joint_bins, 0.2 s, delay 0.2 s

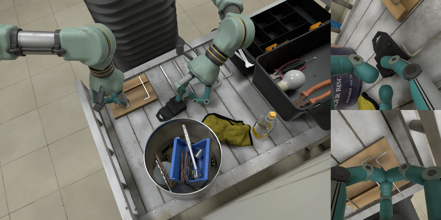R joints 91 38 -107 108 -126 98 12, 463 -209 48, -1 -14 -99, -87 -49 7, 0, tips 0 -8 132, 7 4 132, -6 4 133. L joints 40 13 -32 84 -136 92 169, 550 -28 36, 10 -78 -62, -92 16 -35, 10, tips 0 0 146, 16 -10 109, -16 -9 108. Torso joints 207. Base. Camera 858 -147 643, -43 9 -90, 44 89 -12

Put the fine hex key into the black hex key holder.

126 127 132 122 130 130 140 0 128 128 128 128 128 128 128 128 128 128 128 128 128 128 128 128 41 128 128 128 128 128 128 128 128 128 128 128 128 128
